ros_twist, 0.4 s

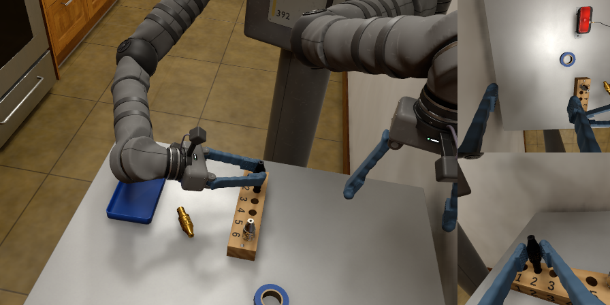R 463 71 91, -62 74 -25, 77 64 0, 22. L 589 340 281, 0 0 -100, 11 -99 0, 124. Camera 1099 304 759, -67 -31 -68, -48 88 7

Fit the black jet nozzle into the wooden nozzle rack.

right_twist: {linear: {x: 0.000, y: 0.000, z: -0.022}, angular: {x: -0.02, y: -0.01, z: 0.00}}
right_gripper: {position: 0.000}
left_twist: {linear: {x: 0.000, y: 0.000, z: 0.000}, angular: {x: 0.00, y: 0.00, z: 0.00}}
left_gripper: {position: 0.124}
